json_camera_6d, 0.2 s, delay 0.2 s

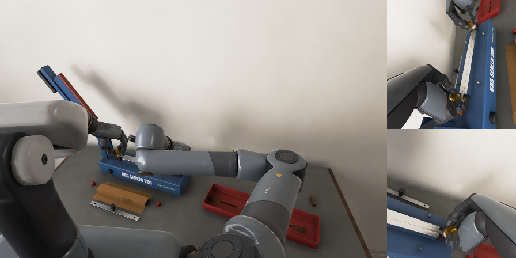R -59 129 838, 4 82 58, 62 -47 62, 14, tips 11 32 123, 25 61 124, 6 65 125, -13 41 57. L -294 79 920, -1 71 71, -93 24 -26, 11, tips 28 -35 122, 25 -67 125, 6 -57 121, -13 -42 57. Camera 673, -2 -84 -55
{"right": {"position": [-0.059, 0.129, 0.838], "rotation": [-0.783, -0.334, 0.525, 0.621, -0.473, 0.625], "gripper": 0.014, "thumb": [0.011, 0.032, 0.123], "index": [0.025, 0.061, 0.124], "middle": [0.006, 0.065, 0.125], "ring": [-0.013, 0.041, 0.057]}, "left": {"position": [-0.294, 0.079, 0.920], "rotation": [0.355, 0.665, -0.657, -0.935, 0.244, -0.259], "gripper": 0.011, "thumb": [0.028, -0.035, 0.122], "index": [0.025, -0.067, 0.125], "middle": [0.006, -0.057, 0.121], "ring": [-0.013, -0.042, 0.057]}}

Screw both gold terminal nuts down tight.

{"right": {"position": [-0.055, 0.131, 0.836], "rotation": [-0.781, -0.333, 0.529, 0.624, -0.469, 0.625], "gripper": 0.019, "thumb": [0.010, 0.030, 0.123], "index": [0.025, 0.064, 0.125], "middle": [0.006, 0.069, 0.126], "ring": [-0.013, 0.040, 0.058]}, "left": {"position": [-0.290, 0.082, 0.917], "rotation": [0.338, 0.663, -0.668, -0.941, 0.231, -0.248], "gripper": 0.017, "thumb": [0.026, -0.032, 0.122], "index": [0.025, -0.070, 0.125], "middle": [0.006, -0.064, 0.124], "ring": [-0.013, -0.041, 0.057]}}
